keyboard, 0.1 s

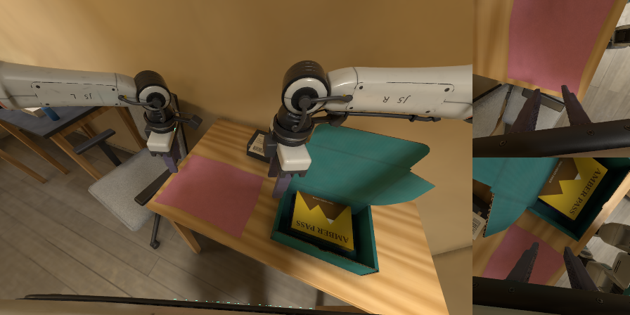R 103 379 242, 1 100 0, 4 0 -100, 53. L -199 424 351, -11 99 9, 1 9 -100, 43. Base. Head 3 49. Camera 569, 0 75 66, 100 0 0

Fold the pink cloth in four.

R> a15 f19 w9 e6 x9 L> a2 f10 w8 k1 e5 l1 x1
